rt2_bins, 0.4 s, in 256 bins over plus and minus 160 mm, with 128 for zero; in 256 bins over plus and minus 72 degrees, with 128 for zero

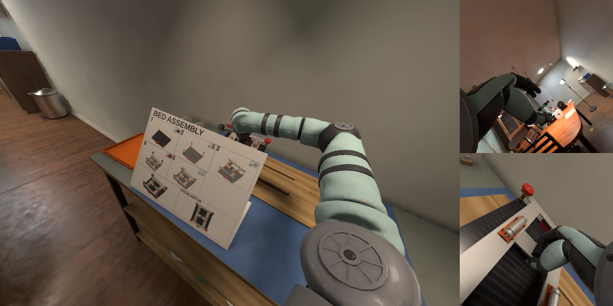R 544 -532 89, -1 0 -100, 40 -92 -1, 12, tips 13 28 103, 19 55 105, 5 50 105. L 567 387 452, 79 22 -57, -55 -15 -82, 43, tips 13 -11 104, 20 -67 106, 5 -67 105. Base. Head -42 28. Camera 171 -63 491, 54 -59 -60, -66 -74 14

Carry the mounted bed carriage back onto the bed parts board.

0 161 140 117 128 128 128 255 128 128 128 128 128 128 128 129 129 128 128 128 128 128 128 119 128 128 128 128 128 128 128 128 128 128 128 128 128 128
